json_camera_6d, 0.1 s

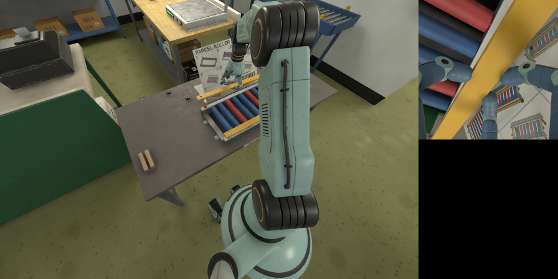R 128 -298 775, 0 50 86, -48 -76 44, 31, tips 0 -27 133, 18 12 132, -17 12 132. Base. Head -31 60. Camera 645, 0 -50 -87
{"arm": {"position": [0.128, -0.298, 0.775], "rotation": [-0.878, 0.412, -0.244, -0.479, -0.759, 0.441], "gripper": 0.031, "thumb": [0.000, -0.027, 0.133], "index": [0.018, 0.012, 0.132], "middle": [-0.017, 0.012, 0.132]}, "base": [0.000, 0.000, 0.000], "head": [-0.539, 1.050]}

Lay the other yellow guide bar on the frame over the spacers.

{"arm": {"position": [0.143, -0.305, 0.778], "rotation": [-0.864, 0.440, -0.245, -0.503, -0.749, 0.431], "gripper": 0.016, "thumb": [0.000, -0.022, 0.130], "index": [0.016, 0.008, 0.130], "middle": [-0.015, 0.007, 0.130]}, "base": [0.000, 0.000, 0.000], "head": [-0.537, 1.050]}
